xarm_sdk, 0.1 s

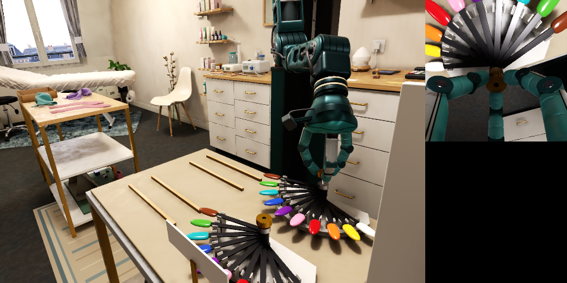R 409 267 103, 0 0 -100, -89 -45 0, 21, tips 0 -19 152, 16 9 152, -16 9 152. Base. Camera 942 424 377, -71 -61 -35, -63 77 -6
arm.set_servo_cartesian([408.7, 266.7, 103.3, -180.0, 0.1, -63.0])
arm.set_gripper_position(119)
arm.move_thumb(0.0, -18.7, 151.9)
arm.move_index(16.3, 9.4, 152.1)
arm.move_middle(-15.9, 9.2, 152.3)
base.move(0.0, 0.0, 0.0)

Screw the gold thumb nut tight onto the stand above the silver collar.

arm.set_servo_cartesian([408.9, 266.3, 99.8, -180.0, 0.2, -63.0])
arm.set_gripper_position(33)
arm.move_thumb(0.0, -14.1, 149.9)
arm.move_index(9.4, 5.5, 149.1)
arm.move_middle(-9.0, 5.2, 149.3)
